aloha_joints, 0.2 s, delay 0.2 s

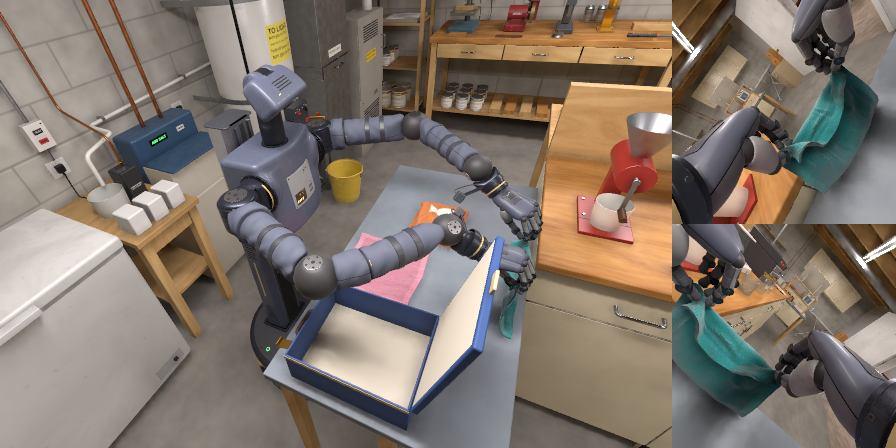R joints 91 27 -89 77 42 -52 54, 758 -102 186, 40 -1 -92, 90 19 39, 0, tips 16 42 123, 21 55 125, 4 56 125, -12 51 122, -28 54 109. L joints 95 24 -95 70 63 -37 24, 761 67 186, 40 -1 -92, -77 54 -34, 3, tips 13 -39 123, 21 -57 125, 4 -58 125, -13 -53 122, -28 -54 110. Torso joints 608. Base. Camera 659 -750 854, -38 66 -64, 90 43 -9
[1.661, 0.426, -1.653, 1.219, 1.107, -0.654, 0.416, 0.03, 0.013, -0.039, 0.123, 0.021, -0.057, 0.125, 0.004, -0.058, 0.125, -0.013, -0.053, 0.122, -0.028, -0.054, 0.110, 1.591, 0.476, -1.549, 1.343, 0.733, -0.900, 0.946, 0.00, 0.016, 0.042, 0.123, 0.021, 0.055, 0.125, 0.004, 0.056, 0.125, -0.012, 0.051, 0.122, -0.028, 0.054, 0.109, 0.608, 0.000, 0.000, 0.000]

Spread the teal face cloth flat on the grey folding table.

[1.647, 0.480, -1.654, 1.347, 1.036, -0.696, 0.514, 0.00, 0.016, -0.047, 0.120, 0.021, -0.053, 0.124, 0.004, -0.055, 0.124, -0.013, -0.053, 0.122, -0.028, -0.054, 0.110, 1.567, 0.523, -1.547, 1.461, 0.703, -0.956, 1.000, 0.00, 0.016, 0.048, 0.120, 0.021, 0.051, 0.123, 0.004, 0.054, 0.124, -0.013, 0.051, 0.122, -0.028, 0.054, 0.109, 0.608, 0.000, 0.000, 0.000]
